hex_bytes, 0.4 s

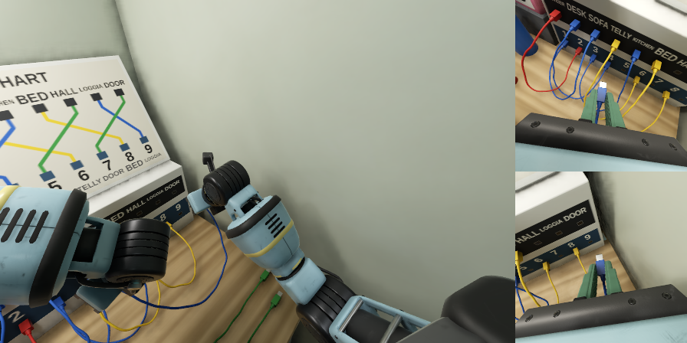R -152 413 455, -44 74 52, 77 0 64, 15. L -290 409 229, -63 74 21, 34 2 94, 15. Base. Head -22 34. Camera 603, 0 56 83, 100 0 0

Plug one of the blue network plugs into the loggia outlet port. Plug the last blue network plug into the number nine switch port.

8AA751B4B9D37FF620FFF918ABF8C86227FD9FDFFF800800800800800
